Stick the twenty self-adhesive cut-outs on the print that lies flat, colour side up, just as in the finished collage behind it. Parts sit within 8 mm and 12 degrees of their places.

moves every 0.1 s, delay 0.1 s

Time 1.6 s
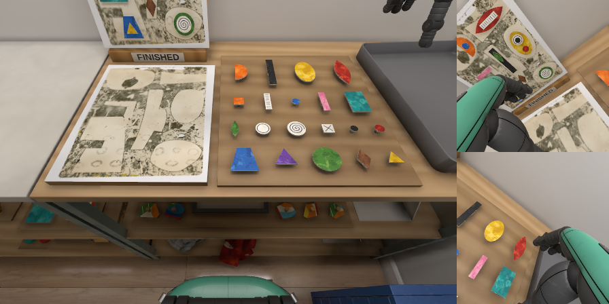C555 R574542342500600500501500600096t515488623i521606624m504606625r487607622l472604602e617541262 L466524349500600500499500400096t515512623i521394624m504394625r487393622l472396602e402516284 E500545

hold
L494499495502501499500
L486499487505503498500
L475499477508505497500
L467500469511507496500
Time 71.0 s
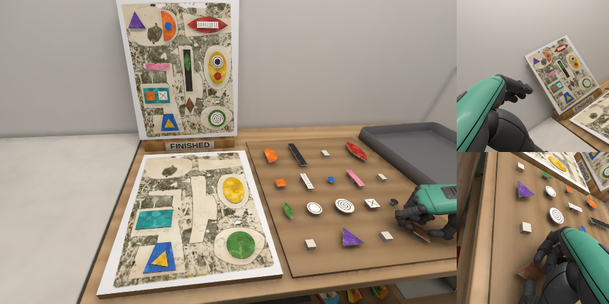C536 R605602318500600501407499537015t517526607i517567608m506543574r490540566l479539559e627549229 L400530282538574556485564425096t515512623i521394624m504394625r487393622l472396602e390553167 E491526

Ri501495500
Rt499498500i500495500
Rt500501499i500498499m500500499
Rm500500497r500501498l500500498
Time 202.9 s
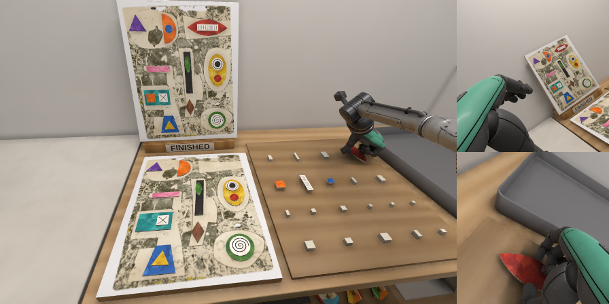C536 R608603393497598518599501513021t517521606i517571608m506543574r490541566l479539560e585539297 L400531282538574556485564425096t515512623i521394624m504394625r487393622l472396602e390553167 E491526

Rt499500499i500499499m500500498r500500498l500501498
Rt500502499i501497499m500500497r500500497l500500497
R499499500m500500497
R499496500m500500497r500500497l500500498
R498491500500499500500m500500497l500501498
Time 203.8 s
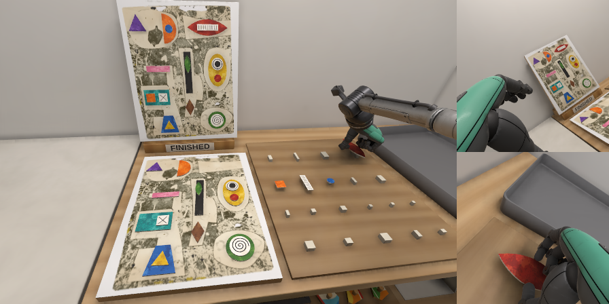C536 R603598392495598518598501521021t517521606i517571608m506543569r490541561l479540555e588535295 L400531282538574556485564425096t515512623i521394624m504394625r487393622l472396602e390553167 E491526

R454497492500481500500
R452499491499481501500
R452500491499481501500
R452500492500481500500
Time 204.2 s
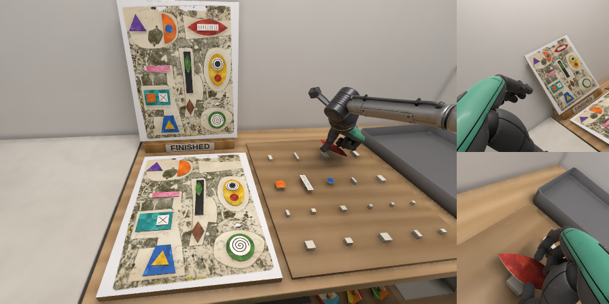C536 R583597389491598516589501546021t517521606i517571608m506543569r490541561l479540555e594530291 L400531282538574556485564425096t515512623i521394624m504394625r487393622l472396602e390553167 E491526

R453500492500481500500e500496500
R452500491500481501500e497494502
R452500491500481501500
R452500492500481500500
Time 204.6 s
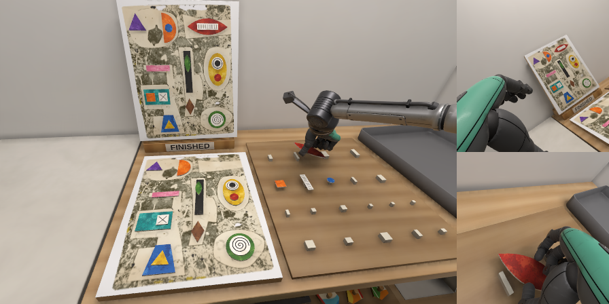C536 R563597385487598513573500569021t517521606i517571608m506543569r490541561l479540555e594528291 L400531282538574556485564425096t515512623i521394624m504394625r487393622l472396602e390553167 E491526

R452500492500482500500
R452500492500482500500e490496505
R452500491500481501500
R452499492500481501500
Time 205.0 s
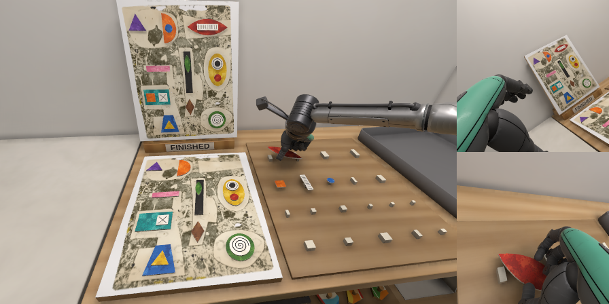C536 R542597382484598510552500586021t517521606i517571608m506543569r490541561l479540555e591527292 L400531282538574556485564425096t515512623i521394624m504394625r487393622l472396602e390553167 E491526

R452500492499481500500
R452500492500481500500e484499508
R452500492500481501500e484498507
R452500491500481501500e482500508
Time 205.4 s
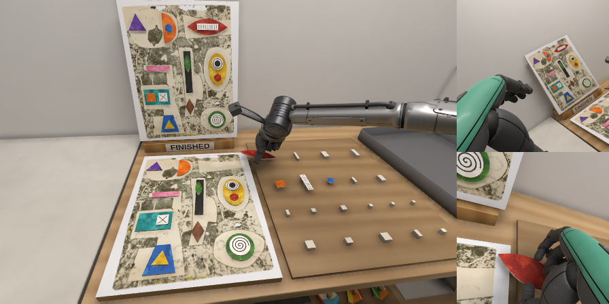C536 R522597378482598505526500597021t517521606i517571608m506543569r490541561l479540555e585527295 L400531282538574556485564425096t515512623i521394624m504394625r487393622l472396602e390553167 E491526

R452501491500482500500
R455504492500483500500
R460508493500484501500
R473512495500487501500
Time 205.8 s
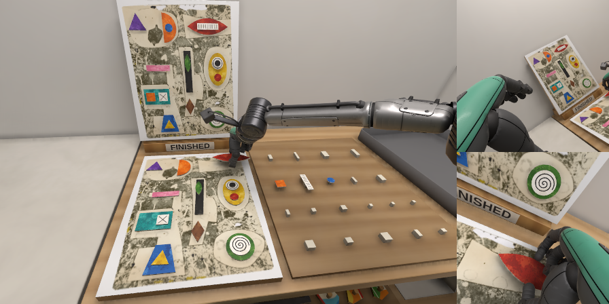C536 R504597375482598500503500600021t517521606i517571608m506543569r490541561l479540555e577528299 L400531282538574556485564425096t515512623i521394624m504394625r487393622l472396602e390553167 E491526

R485514497500492500500
R495511500500496500500e495502501
R498507500e497499500
hold
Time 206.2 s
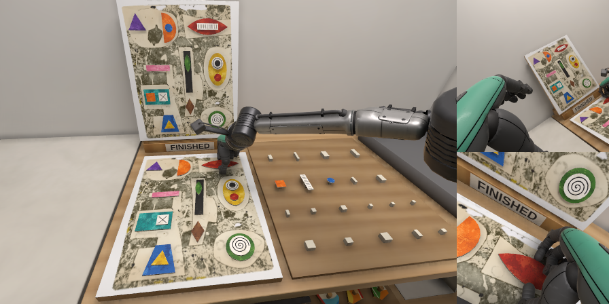C536 R496603374482598498489500599021t517521607i517571608m506543569r490541561l479540555e573531300 L400531282538574556485564425096t515512623i521394624m504394625r487393622l472396602e390553167 E491526

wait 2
Ri500497500
Rt500501500i500499500
Rt500499500i500501500
Rt500498500
Rt500497500i500503500
Rt499497500
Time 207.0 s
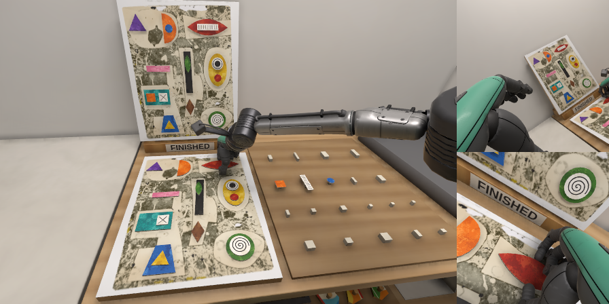C536 R496603374482598498489500599022t517520606i517572607m506543569r490541561l479540555e572531301 L400531282538574556485564425096t515512623i521394624m504394625r487393622l472396602e390553167 E491526

hold
Rt499497500i500502500
Ri500501500
R501499499t500497501
R501498499
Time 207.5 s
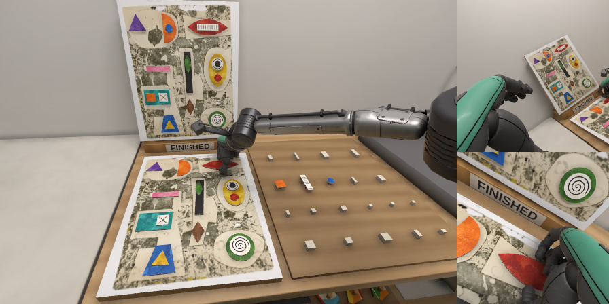C536 R496603374482598498489500599026t516518606i517575607m506543569r490541561l479540555e572531301 L400531282538574556485564425096t515512623i521394624m504394625r487393622l472396602e390553167 E491526

R501492500501501500500
R504486500501502500500
R517485496500504499500t500502499i499501500m500500502r500500502l500500502
R531488493500506498500m500500504
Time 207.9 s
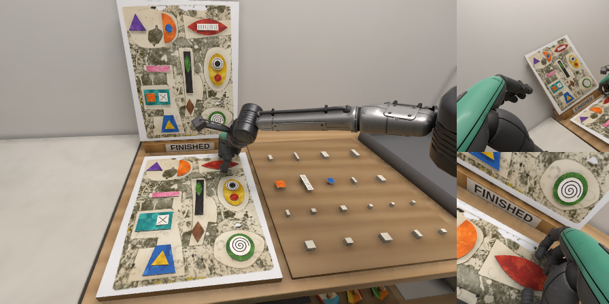C536 R497600374482598499490500600028t516516607i517575607m506543569r490541561l479540555e574529300 L400531282538574556485564425096t515512623i521394624m504394625r487393622l472396602e390553167 E491526

R543492491500508497500m500500504
R550496490500509497500m500500503r499500502l500500502e533493485
R552499489500510497500e532492483
R552500489499510496500m500500501r500500502
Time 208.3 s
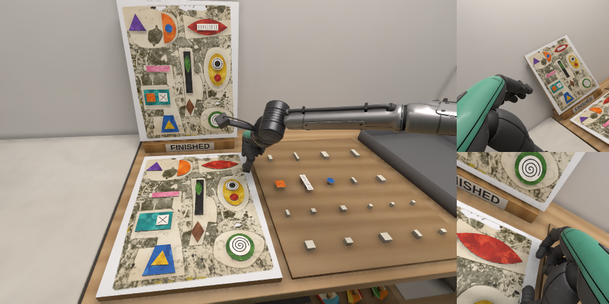C536 R513597370485599501501500600026t516518606i516576607m506543573r490541563l478540557e586526295 L400531282538574556485564425096t515512623i521394624m504394625r487393622l472396602e390553167 E491526

R552499489499510496500r500499501
R553500489499510496500r500499501l501499501
R553500489499510496500r500499501
R552500489499510497500
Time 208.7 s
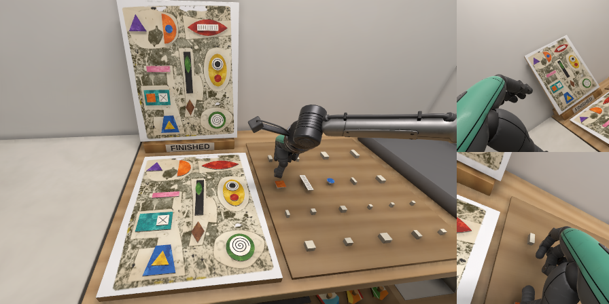C536 R539597365491600502518500598026t516518606i516576607m506543574r490541565l479539559e599526286 L400531282538574556485564425096t515512623i521394624m504394625r487393622l472396602e390553167 E491526

R551500489499509497500
R551500489498509496500
R548500490498509496500
R542500491499508497500
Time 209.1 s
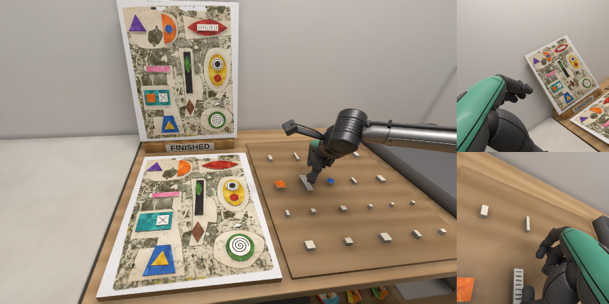C536 R558597361495600501530500595026t516518606i516576607m506543574r490540566l479539560e611529276 L400531282538574556485564425096t515512623i521394624m504394625r487393622l472396602e390553167 E491526

R533500494499506498500
R523499496499504498500
R512499498
hold
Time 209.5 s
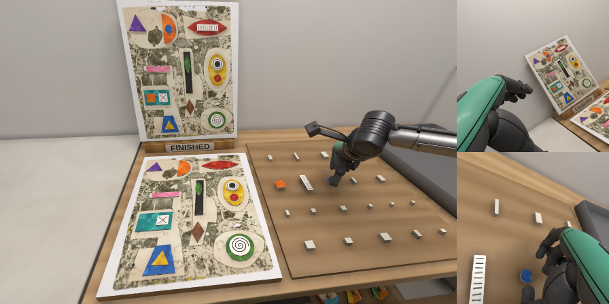C536 R572597358498600500538500592026t516518606i516576607m506543574r490540566l479539560e616532269 L400531282538574556485564425096t515512623i521394624m504394625r487393622l472396602e390553167 E491526

hold
hold
R500503500t500504500i500495500
R500507500
R499509500i501495500
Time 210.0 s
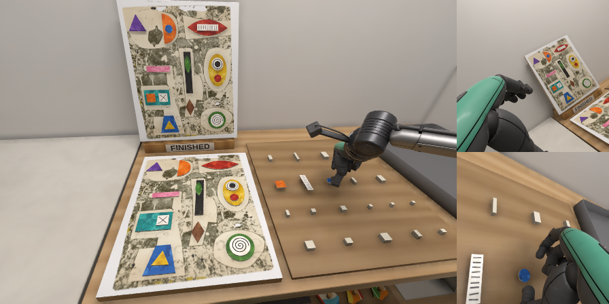C536 R573598358499600500539500592025t516519606i516575607m506543574r490540566l479539560e617532268 L400531282538574556485564425096t515512623i521394624m504394625r487393622l472396602e390553167 E491526

R499508500t501502500i501496500
R500507500i500497500
R500506500t500502500
R500505500t500501500i500498500
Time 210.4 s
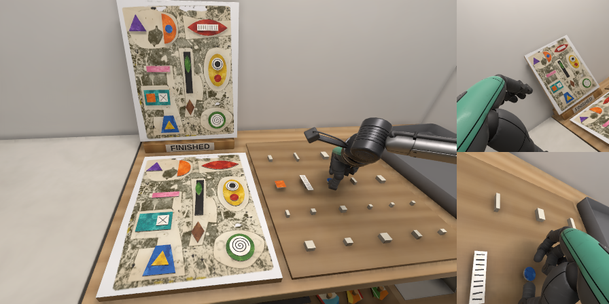C536 R573601358499600500539500592018t517523606i517568607m506543574r490540566l479539560e616533269 L400531282538574556485564425096t515512623i521394624m504394625r487393622l472396602e390553167 E491526

R500504500t500506499i501493498m500500498r500500498l500501498
Rt500501500i500499500m500500501r500500501l500501500
Rt500501500i499502500r500500501l500500501
Ri499504501r500500501
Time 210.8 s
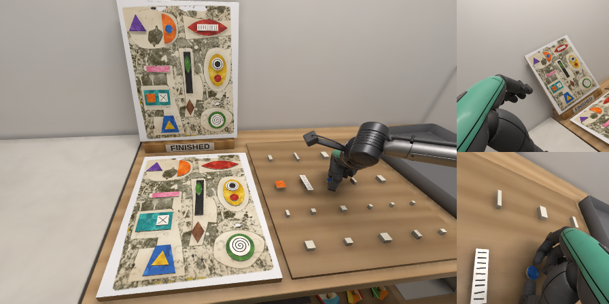C536 R573603358499600500539500592012t517527606i518564606m506543573r490540565l479540558e616533269 L400531282538574556485564425096t515512623i521394624m504394625r487393622l472396602e390553167 E491526

hold
Rt500502500i500498500
R500500500t501505500i501495500
hold
Ri500495500
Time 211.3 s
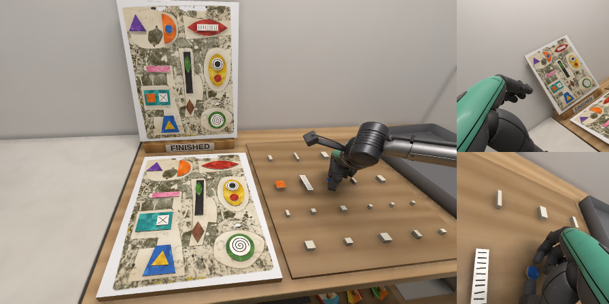C536 R573603358499600500539500592012t517528606i517565607m506543575r490540566l479539560e616533269 L400531282538574556485564425096t515512623i521394624m504394625r487393622l472396602e390553167 E491526

Rt500502500i500495500
Rt500497500
Rt500498500i500499500
Rt500501499i500498499m500500498r500500498l500500498
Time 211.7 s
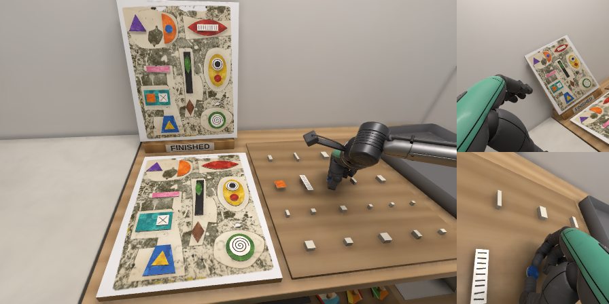C536 R573603358499600500539500592008t517529606i518561608m506543575r490540566l479539560e616533269 L400531282538574556485564425096t515512623i521394624m504394625r487393622l472396602e390553167 E491526

Rm500500497r500500497
Rm500500497r500500497l501500497
Rt500502500i500497499m500500497r500500497
Rm500500497l500501498
Rr500501498
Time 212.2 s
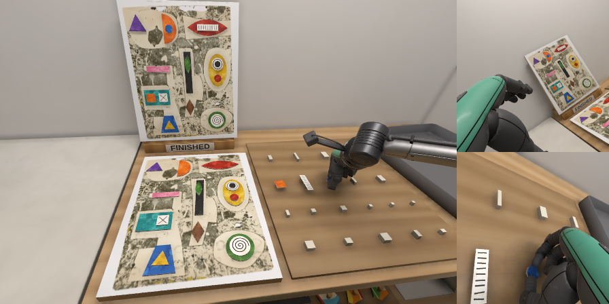C536 R573603358499600500539500592007t517530606i518561608m507543572r490540563l479539557e616533270 L400531282538574556485564425096t515512623i521394624m504394625r487393622l472396602e390553167 E491526

R500499500t500501499l500501499
R500497500
R497492500
R492487500
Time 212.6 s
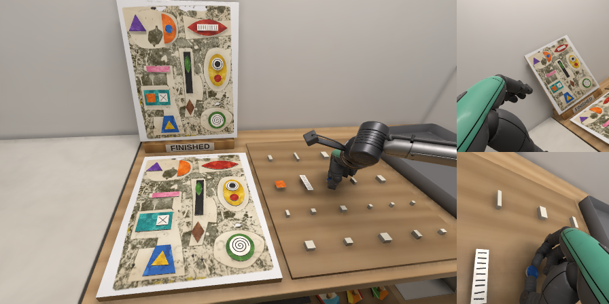C536 R573603358499600500539500592006t518531607i518561608m507543569r490541561l478540556e616533269 L400531282538574556485564425096t515512623i521394624m504394625r487393622l472396602e390553167 E491526

R479487502
R465490504e483489522
R454495506e474486529
R448498507500501500500
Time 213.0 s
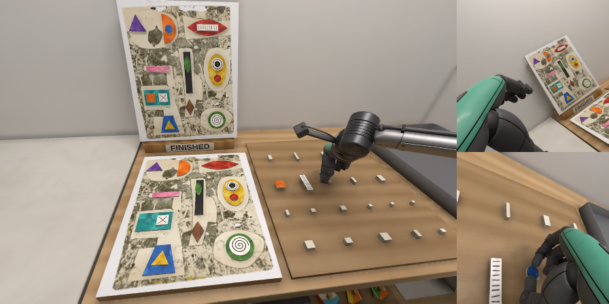C536 R565598358499600500539500592007t518531607i518561608m507543569r490541561l479540555e612530274 L400531282538574556485564425096t515512623i521394624m504394625r487393622l472396602e390553167 E491526

R445499506
R445501505
R445499506e461495528
R445500506e457494526
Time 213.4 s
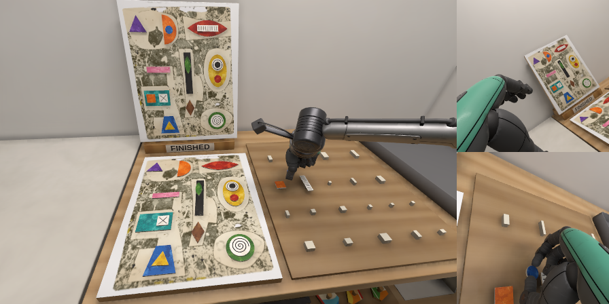C536 R542598361499600500540501592007t518531607i518561608m507543569r490541561l479540555e599527287 L400532282538574556485564425096t515512623i521394624m504394625r487393622l472396602e390553167 E491526

R445499507
R445498506
R446500505
R446500506e451502514
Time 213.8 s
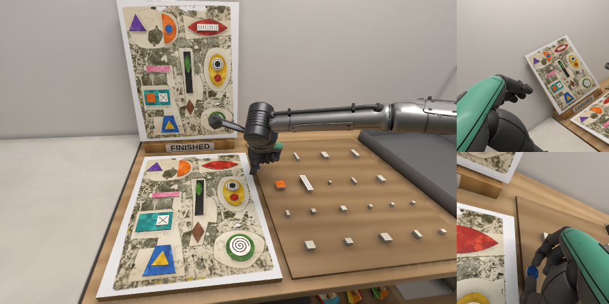C536 R519597364499600499540501592007t518531607i518561608m507543569r490541561l479540555e580526297 L400531282538574556485564425096t515512623i521394624m504394625r487393622l472396602e390553167 E491526

R445500506
R445499506
R445500506
R446500506e446510499
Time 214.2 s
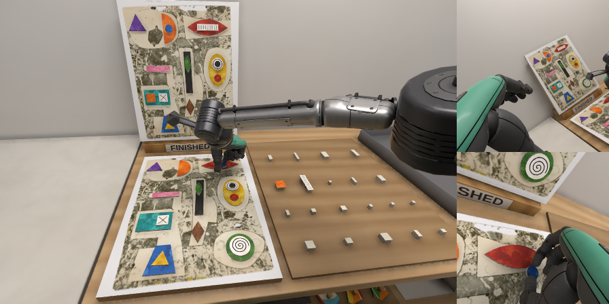C536 R499597366499600499540501592007t518531607i518561608m507543569r490541561l479540555e559528302 L400531282538574556485564425096t515512623i521394624m504394625r487393622l472396602e390553167 E491526

R450503505e445511496
R456505504e452517493
R470510503e467522494
R484513502e481520496
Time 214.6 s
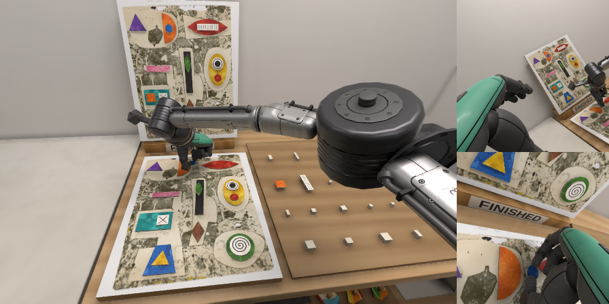C536 R475599369499600499540501592007t518531607i518561608m507543569r490541561l479540555e537534301 L400531282538574556485564425096t515512623i521394624m504394625r487393622l472396602e391553167 E491526

R495509502e493512498
R499503501
hold
hold
